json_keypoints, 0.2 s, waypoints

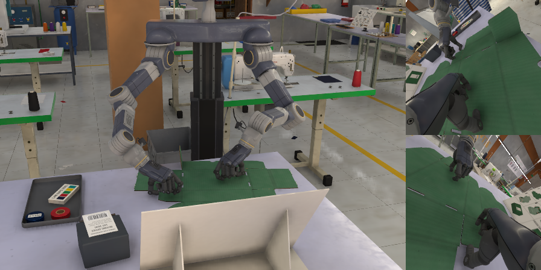R 634 -170 2, 4 14 -99, 25 96 15, 32, tips 16 14 107, 16 78 108, 6 43 74, -10 41 66, -22 39 59. L 517 56 0, 1 1 -100, -43 90 0, 31, tips 15 -15 107, 16 -79 108, 6 -44 75, -10 -40 66, -21 -39 60. Base. Camera 1942 -93 732, -93 3 -36, 4 100 0
{"right": {"points": [628.9, -187.2, 120.2, 627.6, -194.6, -2.3, 640.5, -145.2, 5.4], "thumb": [15.6, 14.1, 107.4], "index": [15.8, 78.1, 107.7], "middle": [6.4, 43.4, 74.1], "ring": [-9.7, 40.6, 65.7], "little": [-21.7, 38.8, 59.3]}, "left": {"points": [516.0, 55.9, 119.5, 505.9, 79.5, -0.4, 528.0, 33.5, -0.5], "thumb": [15.2, -15.1, 107.2], "index": [15.8, -78.8, 107.6], "middle": [6.3, -43.5, 74.7], "ring": [-9.8, -40.0, 66.4], "little": [-21.3, -39.0, 60.0]}, "base": [0.0, 0.0, 0.000]}

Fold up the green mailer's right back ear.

{"right": {"points": [629.7, -184.2, 118.0, 628.0, -189.7, -4.4, 640.4, -142.1, 3.5], "thumb": [16.1, 15.2, 107.1], "index": [15.4, 78.1, 107.7], "middle": [6.4, 43.4, 74.2], "ring": [-9.7, 40.7, 65.9], "little": [-21.3, 38.7, 59.4]}, "left": {"points": [516.8, 56.7, 107.2, 505.5, 80.8, -12.7, 527.9, 33.1, -12.9], "thumb": [13.8, -13.3, 108.1], "index": [15.7, -79.9, 108.7], "middle": [6.5, -43.2, 75.4], "ring": [-9.7, -40.1, 66.0], "little": [-21.0, -39.0, 60.3]}, "base": [-0.2, -0.1, 0.001]}
